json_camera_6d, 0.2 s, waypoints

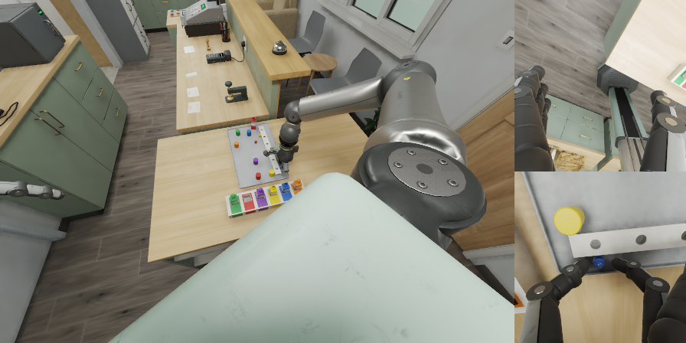R 119 -29 838, -1 51 86, -23 -84 49, 27, tips 0 -23 145, 23 103 129, 0 22 146, -23 103 129. L -481 86 332, 0 54 84, 79 -52 34, 126, tips 0 76 145, 23 -74 147, 0 -74 147, -23 -74 147. Base. Head -38 57. Camera 1579, 0 -54 -84
{"right": {"position": [0.119, -0.029, 0.838], "rotation": [-0.973, 0.195, -0.126, -0.232, -0.841, 0.489], "gripper": 0.027, "thumb": [0.000, -0.023, 0.145], "index": [0.023, 0.103, 0.129], "middle": [0.000, 0.022, 0.146], "ring": [-0.023, 0.103, 0.129]}, "left": {"position": [-0.481, 0.086, 0.332], "rotation": [-0.616, -0.661, 0.430, 0.788, -0.516, 0.335], "gripper": 0.126, "thumb": [0.000, 0.076, 0.145], "index": [0.023, -0.074, 0.147], "middle": [0.000, -0.074, 0.147], "ring": [-0.023, -0.074, 0.147]}, "base": [0.000, 0.000, 0.000], "head": [-0.663, 0.994]}

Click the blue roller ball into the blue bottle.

{"right": {"position": [0.119, -0.028, 0.840], "rotation": [-0.973, 0.195, -0.127, -0.232, -0.841, 0.488], "gripper": 0.027, "thumb": [0.000, -0.024, 0.144], "index": [0.023, 0.103, 0.129], "middle": [0.000, 0.022, 0.146], "ring": [-0.023, 0.102, 0.129]}, "left": {"position": [-0.481, 0.086, 0.332], "rotation": [-0.616, -0.661, 0.430, 0.788, -0.516, 0.335], "gripper": 0.126, "thumb": [0.000, 0.076, 0.145], "index": [0.023, -0.074, 0.147], "middle": [0.000, -0.074, 0.147], "ring": [-0.023, -0.074, 0.147]}, "base": [0.000, 0.000, 0.000], "head": [-0.662, 0.994]}
